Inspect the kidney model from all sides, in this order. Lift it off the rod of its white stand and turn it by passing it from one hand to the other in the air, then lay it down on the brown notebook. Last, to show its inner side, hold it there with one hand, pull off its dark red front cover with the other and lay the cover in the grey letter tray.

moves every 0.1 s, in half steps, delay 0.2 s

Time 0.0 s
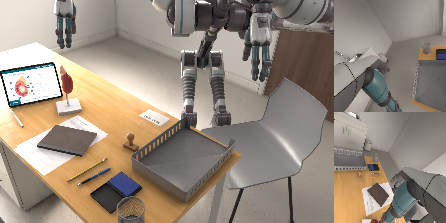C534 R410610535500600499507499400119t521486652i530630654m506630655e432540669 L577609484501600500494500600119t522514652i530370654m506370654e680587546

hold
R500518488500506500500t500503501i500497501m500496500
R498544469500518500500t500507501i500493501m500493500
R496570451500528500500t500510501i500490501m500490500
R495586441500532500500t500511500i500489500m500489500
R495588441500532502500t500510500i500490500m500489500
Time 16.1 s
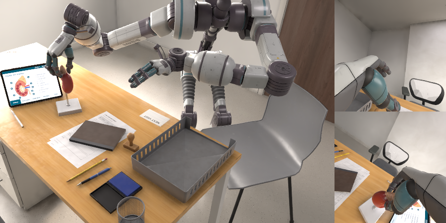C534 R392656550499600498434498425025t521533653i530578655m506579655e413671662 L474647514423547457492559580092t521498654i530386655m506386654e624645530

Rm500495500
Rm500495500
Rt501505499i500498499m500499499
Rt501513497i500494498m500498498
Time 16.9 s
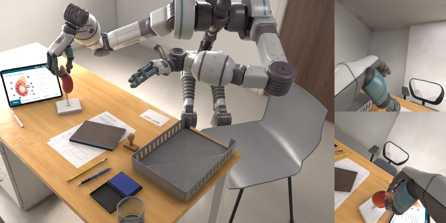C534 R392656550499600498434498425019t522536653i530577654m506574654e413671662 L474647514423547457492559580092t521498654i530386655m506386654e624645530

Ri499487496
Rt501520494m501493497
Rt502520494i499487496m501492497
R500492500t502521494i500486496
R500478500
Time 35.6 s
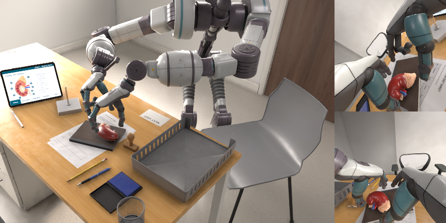C534 R438682513536576445434480428062t521499653i522610654m508554593e414667674 L448687496501597476591509540084t522495653i530390655m506390655e585628534

R513514492t500504500i500494500
R511514491501500496500t500504500i500494500
R509512491t500504500i500494500
R509512493500500498500t500504500i500495500
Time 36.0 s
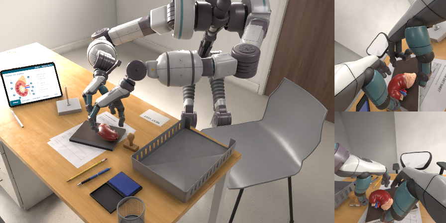C534 R440684511538574445433481428054t522504653i522603654m508554593e415669673 L448688496501597476591509540084t522495653i530390655m506390655e585628534

R509512495500500498500t500504500i500495500
R507510495498500498500t500505500i500495500
R507508495498500498500t500505500i500495500
R507506495t500505500i500495500
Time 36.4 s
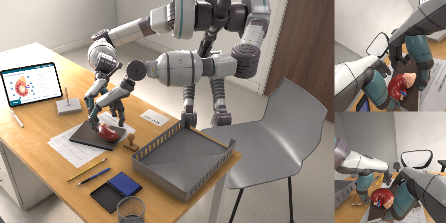C534 R442687510539574445433482428046t522509653i522597654m508554593e415670671 L448687496501597476591509540084t522495653i530390655m506390655e585628534

Rt500505500i500496500
Rt500505500i500496500
Rt500505500i500496500
Rt500505500i500496500
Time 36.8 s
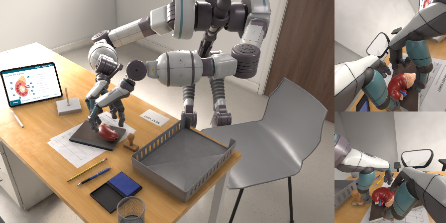C534 R443687509540573445433482428037t522516653i522591655m508554593e415671671 L448688496501597476591509540084t522495653i530390655m506390655e585628534

Rt500505500i500496500
Rt500505500i500496500
Rt500505500i500496500
Rt500505500i501496500
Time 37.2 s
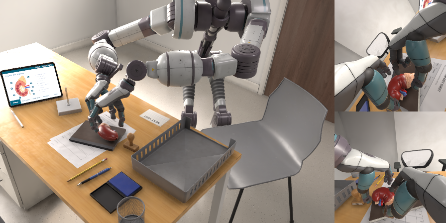C534 R443687509540573445433482428030t521521653i522587655m508554593e415671671 L448688496501597476591509540084t522495653i530390655m506390655e585628534

Rt500505500i501495500
Rt500505500
Rt500505500i500496500
Rt500505500i500496500
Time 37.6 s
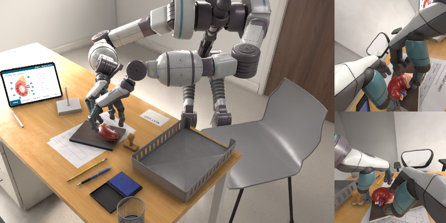C534 R443687509540573445433482428020t522527653i523582655m508554593e415671671 L448688496501597476591509540084t522495653i530390655m506390655e585628534

Rt500505500i500496500
Rt499505500i500496500
Rt500505500i501496500
Rt500505500i501496500
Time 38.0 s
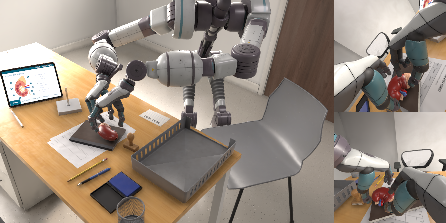C534 R443687509540573445433482428013t522532653i523578655m508554593e415671671 L448688496501597476591509540084t522495653i530390655m506390655e585628534

Rt500505500i500495500
Rt500505500i500496500
Rt500505500i500495500
Rt500506500i501495500
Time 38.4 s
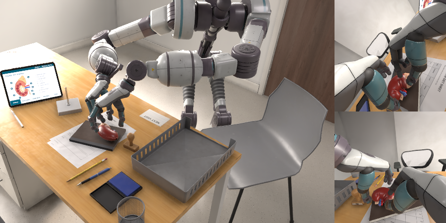C534 R443687509540573445433482428004t522539654i524572655m508554593e415671671 L448688496501597476591509540084t522495653i530390655m506390655e585628534

Rt500506500i501495500
Rt500506500i501495500
Rt500506500
R500504500t500505500
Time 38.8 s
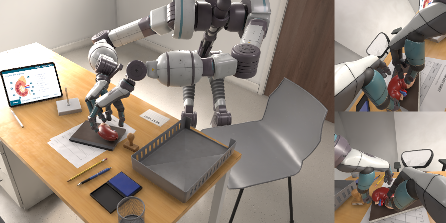C534 R443687509540573445433482428000t522545654i525567655m508554593e415671671 L448688496501597476591509540084t522495653i530390655m506390655e585628534

R500510500t500502500
R500514500t500507498i501492498m500500498e500498502
R498516500t501516494i502483494m500500496
R498516500t502519492i503480492
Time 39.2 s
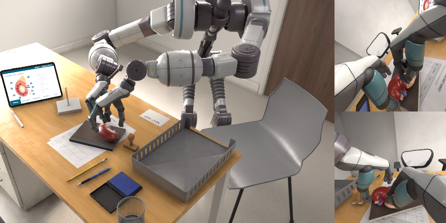C534 R443689509540573445433482428000t522548654i525566655m508554593e416671671 L448688496501597476591509540084t522495653i530390655m506390655e585628534

R498516498t501511496i502488496m500500496
R499514496t501503499i501497499m501500496
R497514496t500502499i501498499m501500496
R496516498i501499500m500500496
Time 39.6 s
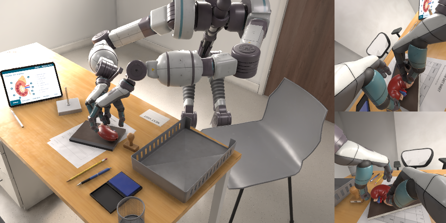C534 R443692509540573444433482428000t521547653i526562654m509554587e416672671 L448687496501597476591509540084t522495653i530390655m506390655e585628534

Rt500504498i500501500
R498514498m500500499
Rt500504498
Rm500500501
